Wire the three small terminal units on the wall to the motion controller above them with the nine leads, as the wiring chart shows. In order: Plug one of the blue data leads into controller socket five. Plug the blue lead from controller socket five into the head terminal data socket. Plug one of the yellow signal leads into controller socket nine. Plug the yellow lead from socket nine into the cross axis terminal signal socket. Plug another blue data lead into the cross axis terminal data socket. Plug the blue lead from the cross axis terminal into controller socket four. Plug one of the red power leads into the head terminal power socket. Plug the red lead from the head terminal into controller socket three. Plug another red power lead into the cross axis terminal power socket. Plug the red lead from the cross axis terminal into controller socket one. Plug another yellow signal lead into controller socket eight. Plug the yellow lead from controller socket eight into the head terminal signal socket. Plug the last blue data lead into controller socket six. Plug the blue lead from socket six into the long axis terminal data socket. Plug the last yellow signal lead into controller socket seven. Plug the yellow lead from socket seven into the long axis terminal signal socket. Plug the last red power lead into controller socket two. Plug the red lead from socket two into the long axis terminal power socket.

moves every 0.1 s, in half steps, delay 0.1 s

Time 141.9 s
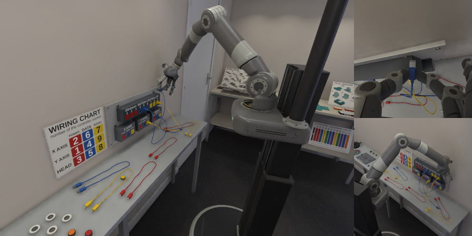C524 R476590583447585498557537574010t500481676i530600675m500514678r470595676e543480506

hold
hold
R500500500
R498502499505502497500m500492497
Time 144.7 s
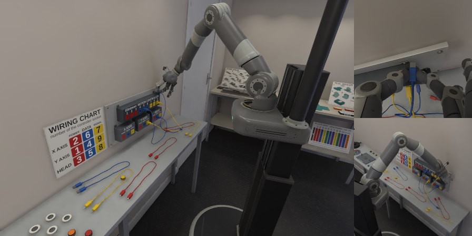C524 R472595583439577516559531574010t500482676i530600675m500515678r470595676e547476505

R502508494514510523500
R501508496514510523500e477512493
R501508496516512528500e455524484
R499510496521516534500
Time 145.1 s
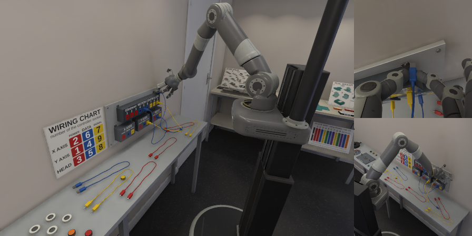C524 R472596582426561529559535573010t500482676i530600675m500515678r470595676e548476506

R499512497526518537500
R500512500528520538500
R502508501519514525500
R501504498509506511500
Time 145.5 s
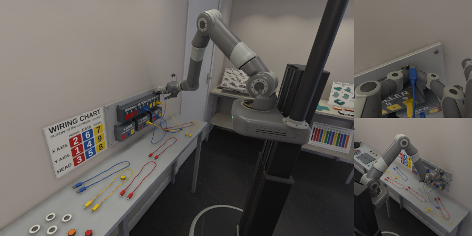C524 R472597582419533548558538572010t500482676i530600675m500515679r470595676e537486505

hold
R502502501
hold
hold
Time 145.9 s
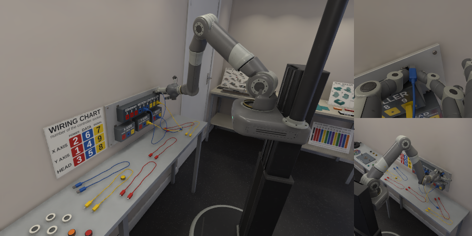C524 R472597582418527551558538572011t500482676i530600675m500515679r470595676e534489506

hold
R510494495
R523486486t500512495i500503498m500480491r500505497
R539482475497492497500t500522489i500504497m500465481r500507497
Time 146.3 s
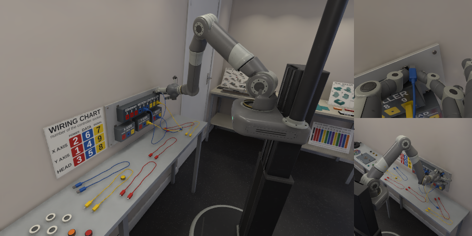C524 R473597582419528551558538572011t500482676i530600675m500516679r470595676e535488506

R551484465492482493500t500529484i500502498m500455472r500504498
R552498460487468490500t500529484i500498500m500456472r500499500
R548514454484458485500t500529485i500495502m500455472r500496502
R546520452484452483500i500494503m500455471r500496502
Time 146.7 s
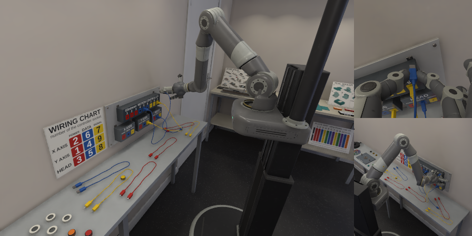C524 R483595574414534538550539577008t500484674i530601673m500515678r470599674e542481506

R547520450485450481500
R550522448484450476500
R551524445485446474500
R549528438489444476500
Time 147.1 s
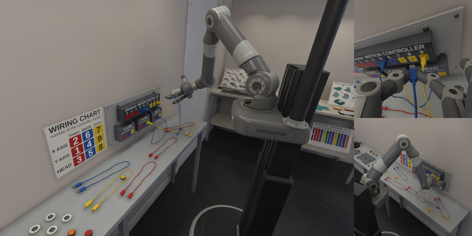C524 R493600561413550502527543586008t500484674i530596676m500515678r470596676e550479512

R545542428498452479500
R533552422507468485500
R508554433515494500500
R487552448521516513500
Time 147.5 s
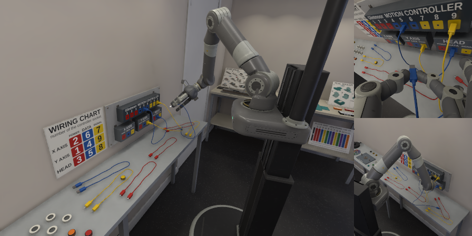C524 R503609545426562475504543590008t500484674i530596676m500515678r470596676e550480514

R480548458524528518500
R476542469525534520500e452544500
R472540475527536521500e435562499
R464544474531538522500e428584503
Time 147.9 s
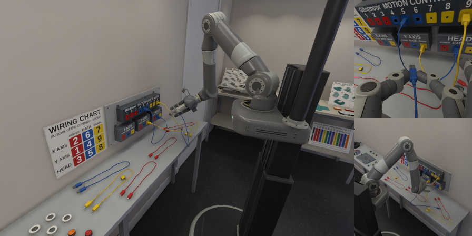C524 R499618537417556495514530594008t500484674i530595676m500515678r470595676e543486514

R462548475535540523500e417610497
R459550477538540520500
R451550483536538518500
R438542497526526512500
